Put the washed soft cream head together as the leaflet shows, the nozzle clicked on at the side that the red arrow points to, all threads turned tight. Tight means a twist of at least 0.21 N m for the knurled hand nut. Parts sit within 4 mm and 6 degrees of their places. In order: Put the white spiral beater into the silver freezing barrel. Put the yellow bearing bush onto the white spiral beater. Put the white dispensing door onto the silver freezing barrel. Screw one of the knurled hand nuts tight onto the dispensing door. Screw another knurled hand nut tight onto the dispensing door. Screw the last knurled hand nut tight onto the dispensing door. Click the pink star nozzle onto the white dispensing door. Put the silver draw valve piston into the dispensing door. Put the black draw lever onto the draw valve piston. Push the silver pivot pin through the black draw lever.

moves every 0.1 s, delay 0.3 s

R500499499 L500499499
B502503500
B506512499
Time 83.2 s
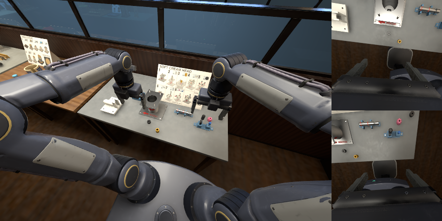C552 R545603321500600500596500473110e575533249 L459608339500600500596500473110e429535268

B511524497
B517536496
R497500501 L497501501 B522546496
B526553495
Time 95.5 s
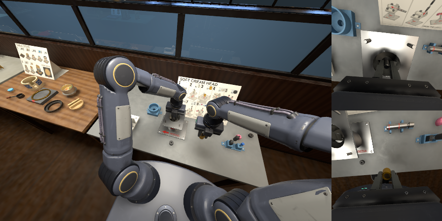C552 R547635310500600500596500473024e576534251 L514655351500600500597500474024e465547315

L500490499
L500474499
L499463499500500500540
L497463499500500500540
L486473500500500500540
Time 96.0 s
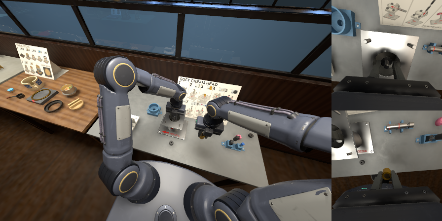C552 R547635310500600500596500473024e576534251 L514654351500600500597500474032e464547315

L469486501500500500540
R494496506 L453499502500500500540
R484489518 L444505503500500500532
R474486531 L439508503500504500500
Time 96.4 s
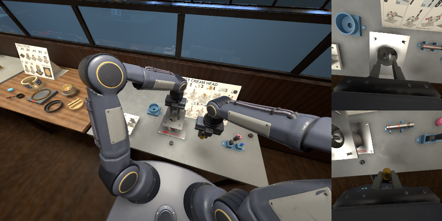C552 R547635310500600500596500473024e576534251 L512640351500600500597500474032e459542309

R467489539 L439510502500511500500
R464495542 L442510502500522500500
R464499544501500500500 L441511502500535500500
R464503545 L440512502500544501500
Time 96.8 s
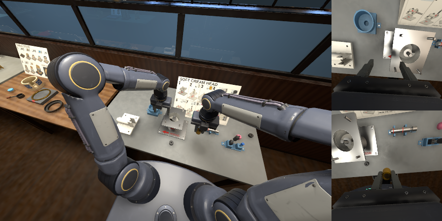C552 R540631320500600499596500473024e570535261 L487642352501600500595499470075e444540301

R464506543 L441513502501547501500
R467510540 L441513502501549500500
R472513533 L441514502500548500500
R482516522 L444515502500546501500
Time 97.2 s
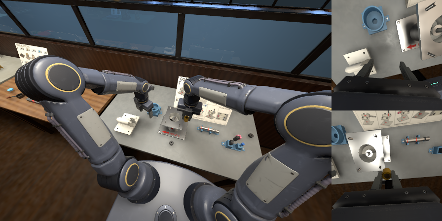C552 R526631336500600499596499473024e562539274 L465647353501600500574499433075e436540298

R492521509 L447517502501545501500
R499518501 L458518501501538500500
R501509499 L472519500501527500500
L487514499500515501500
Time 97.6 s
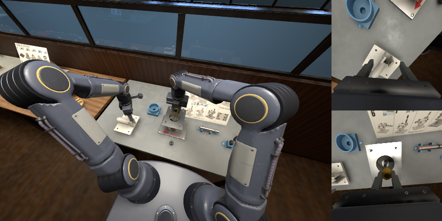C552 R514636350500600499596499473024e552547288 L440653354501600500515500401075e429542296

L496506500500506501500
hold
hold
hold
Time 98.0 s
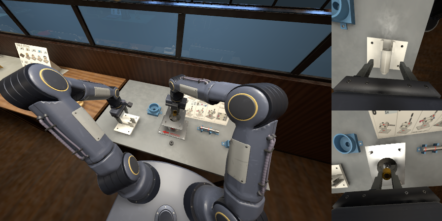C552 R514641351500600500596500473024e551549290 L427661354501600500474500403075e424546299

R501507499 L501511499
R502515499 L501523500
R502517499 L501529500
R501514499 L500528500
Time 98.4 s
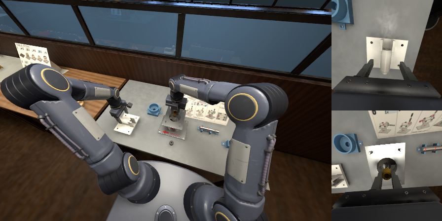C552 R514642351500600500596500473024e550549290 L427663355500600500473500404075e423547301

R501512498 L501524499
R501512498 L501519499501500500460
R501513499 L501510499501500500460
R501512499 L500503499500500500460
